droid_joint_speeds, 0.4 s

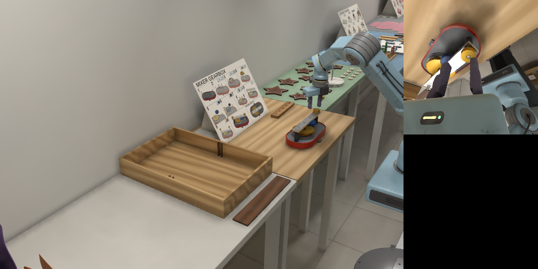R joints -39 40 -69 111 24 71 143, 507 -64 977, 1 0 -100, -52 -86 0, 38. Torso joints 488. Base. Camera -121 1568 1702, 56 -70 -46, -79 -61 -4

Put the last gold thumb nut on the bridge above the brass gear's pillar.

[-0.18, 0.01, 0.17, -0.20, 0.01, -0.08, -0.17, 0.47, 0.000, 0.000, 0.000, 0.000]
